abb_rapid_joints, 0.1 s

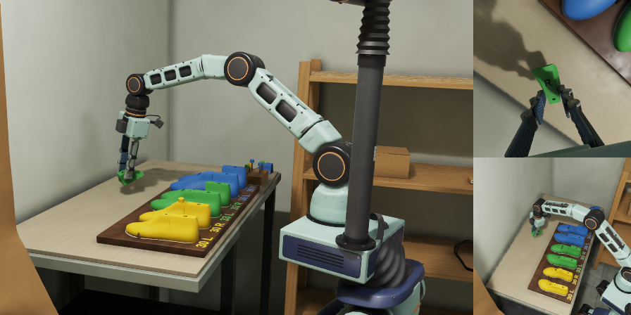R joints -1 48 10 58 -6 63 114, 716 82 98, 19 6 -98, -95 27 -17, 31. Torso joints 244. Base. Camera -472 1195 507, 55 -81 -22, -82 -57 3
MoveAbsJ [-1.1,48.2,9.8,58.0,-5.9,63.1,114.5], vmax, fine, tool0;
g_MoveTo 31.3;
Set_torso [243.9];
Set_base [0.0,0.0,0.0];

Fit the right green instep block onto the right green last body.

MoveAbsJ [0.0,46.8,11.8,59.4,-7.9,67.6,102.8], vmax, fine, tool0;
g_MoveTo 0.4;
Set_base [0.0,-0.1,0.0];
